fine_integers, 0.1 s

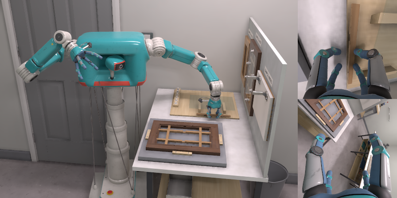R 430 -62 1246, 41 67 -62, 91 -23 34, 126, tips 0 -73 123, 72 0 123, 0 72 123, -72 0 123. L 138 634 827, -20 3 -98, -79 -60 14, 46, tips 0 30 123, 29 0 123, 0 -29 123, -30 0 123. Base. Camera 1961 221 1769, -91 0 -41, 1 100 -1
43034,-6241,124619,-19354,-17697,-12225,12610,0,-7256,12321,7237,0,12328,0,7238,12328,-7242,0,12326,13819,63391,82701,27410,-13716,-3025,4564,0,2987,12296,2898,0,12280,0,-2916,12292,-2997,0,12291,0,0,0

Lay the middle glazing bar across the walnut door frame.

43037,-6239,124620,-19353,-17698,-12227,12610,0,-7253,12323,7235,0,12329,0,7235,12329,-7235,0,12329,13815,63381,82845,27408,-13721,-3009,4587,0,3010,12337,2933,0,12289,0,-2951,12301,-2930,0,12301,7,2,-1
